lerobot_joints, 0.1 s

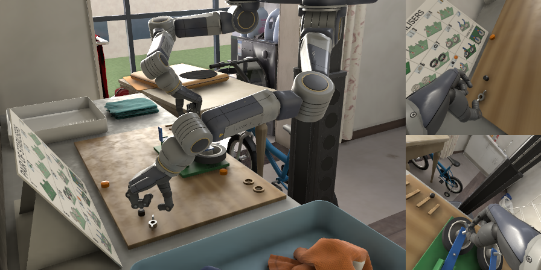R joints 15 83 -102 74 117 -98 -125, 382 -63 114, 0 0 -100, -100 -6 0, 5, tips 16 33 125, 16 61 126, 6 45 63, -10 43 56, -22 42 51. L joints 41 67 -75 40 93 -56 -53, 654 314 56, 0 0 -100, -77 64 0, 20, tips 16 -23 107, 17 -71 108, 6 -44 74, -10 -40 66, -21 -39 60. Torso joints 600. Base. Camera 876 1076 555, -40 -84 -37, -90 44 -3
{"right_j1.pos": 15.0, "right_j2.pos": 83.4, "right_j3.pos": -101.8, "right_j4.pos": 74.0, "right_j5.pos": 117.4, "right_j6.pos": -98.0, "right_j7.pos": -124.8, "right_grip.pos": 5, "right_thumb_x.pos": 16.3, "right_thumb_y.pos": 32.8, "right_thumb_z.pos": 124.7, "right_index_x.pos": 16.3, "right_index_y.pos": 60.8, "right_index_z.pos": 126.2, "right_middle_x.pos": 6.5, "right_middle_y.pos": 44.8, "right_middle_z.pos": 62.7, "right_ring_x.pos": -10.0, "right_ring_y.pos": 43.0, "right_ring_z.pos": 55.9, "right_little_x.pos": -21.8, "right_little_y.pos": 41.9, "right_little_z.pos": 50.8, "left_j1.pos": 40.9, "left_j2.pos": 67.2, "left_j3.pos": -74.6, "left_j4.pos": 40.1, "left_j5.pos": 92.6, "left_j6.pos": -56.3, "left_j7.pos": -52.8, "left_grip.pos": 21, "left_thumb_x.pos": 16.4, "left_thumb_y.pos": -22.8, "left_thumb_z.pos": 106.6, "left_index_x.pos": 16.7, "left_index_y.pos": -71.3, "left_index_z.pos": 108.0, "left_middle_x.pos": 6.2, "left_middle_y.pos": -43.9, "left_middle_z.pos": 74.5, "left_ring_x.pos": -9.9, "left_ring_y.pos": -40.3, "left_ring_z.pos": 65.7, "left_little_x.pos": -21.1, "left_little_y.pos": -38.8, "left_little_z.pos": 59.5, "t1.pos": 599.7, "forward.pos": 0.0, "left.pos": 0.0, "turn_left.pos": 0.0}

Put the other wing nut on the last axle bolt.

{"right_j1.pos": 15.1, "right_j2.pos": 83.4, "right_j3.pos": -101.8, "right_j4.pos": 74.1, "right_j5.pos": 117.3, "right_j6.pos": -98.0, "right_j7.pos": -124.9, "right_grip.pos": 0, "right_thumb_x.pos": 17.5, "right_thumb_y.pos": 48.7, "right_thumb_z.pos": 119.8, "right_index_x.pos": 18.4, "right_index_y.pos": 44.9, "right_index_z.pos": 120.8, "right_middle_x.pos": 6.4, "right_middle_y.pos": 45.0, "right_middle_z.pos": 63.2, "right_ring_x.pos": -10.1, "right_ring_y.pos": 43.2, "right_ring_z.pos": 55.8, "right_little_x.pos": -21.4, "right_little_y.pos": 41.9, "right_little_z.pos": 50.7, "left_j1.pos": 40.9, "left_j2.pos": 67.2, "left_j3.pos": -74.5, "left_j4.pos": 40.1, "left_j5.pos": 92.6, "left_j6.pos": -56.3, "left_j7.pos": -52.8, "left_grip.pos": 21, "left_thumb_x.pos": 17.4, "left_thumb_y.pos": -22.8, "left_thumb_z.pos": 107.6, "left_index_x.pos": 16.7, "left_index_y.pos": -72.3, "left_index_z.pos": 110.0, "left_middle_x.pos": 6.2, "left_middle_y.pos": -44.0, "left_middle_z.pos": 74.6, "left_ring_x.pos": -10.0, "left_ring_y.pos": -40.4, "left_ring_z.pos": 65.6, "left_little_x.pos": -20.7, "left_little_y.pos": -38.8, "left_little_z.pos": 59.4, "t1.pos": 599.7, "forward.pos": 0.0, "left.pos": 0.0, "turn_left.pos": 0.0}
